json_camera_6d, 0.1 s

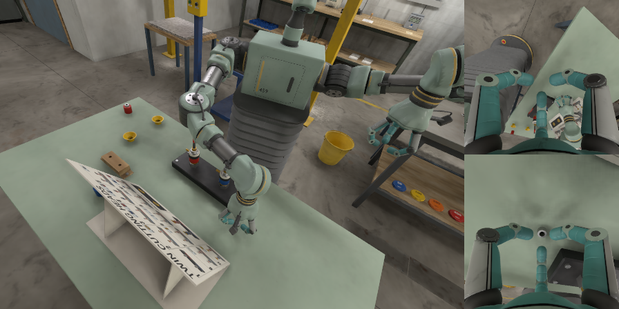R 20 226 722, -13 69 71, -62 -61 48, 30, tips 0 -23 133, 20 11 132, -20 12 133. L 436 -23 628, -14 69 71, 39 70 -60, 29, tips 0 22 133, 19 -11 132, -20 -11 132. Base. Camera 685, 13 -69 -71
{"right": {"position": [0.020, 0.226, 0.722], "rotation": [-0.770, 0.377, -0.515, -0.624, -0.614, 0.483], "gripper": 0.030, "thumb": [0.000, -0.023, 0.133], "index": [0.020, 0.011, 0.132], "middle": [-0.020, 0.012, 0.133]}, "left": {"position": [0.436, -0.023, 0.628], "rotation": [0.909, -0.195, 0.369, 0.393, 0.696, -0.600], "gripper": 0.029, "thumb": [0.000, 0.022, 0.133], "index": [0.019, -0.011, 0.132], "middle": [-0.020, -0.011, 0.132]}, "base": [0.000, 0.000, 0.000]}

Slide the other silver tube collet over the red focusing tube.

{"right": {"position": [0.017, 0.239, 0.736], "rotation": [-0.770, 0.377, -0.515, -0.624, -0.613, 0.484], "gripper": 0.030, "thumb": [0.000, -0.023, 0.133], "index": [0.020, 0.011, 0.132], "middle": [-0.020, 0.012, 0.133]}, "left": {"position": [0.436, -0.023, 0.628], "rotation": [0.909, -0.196, 0.368, 0.394, 0.696, -0.601], "gripper": 0.029, "thumb": [0.000, 0.022, 0.133], "index": [0.019, -0.011, 0.132], "middle": [-0.020, -0.011, 0.132]}, "base": [0.000, 0.000, 0.000]}
